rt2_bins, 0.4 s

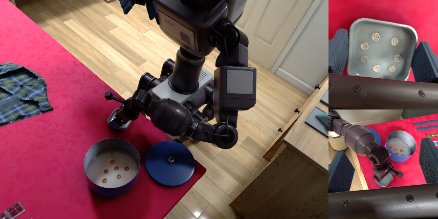R 480 15 463, 42 83 -36, 88 -29 36, 94. L 605 58 35, 18 -46 -87, -93 -36 0, 89. Camera 1058 558 929, -54 -34 -77, -67 73 14

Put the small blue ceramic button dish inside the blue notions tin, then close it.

0 128 128 128 128 128 128 0 156 151 179 127 127 152 46
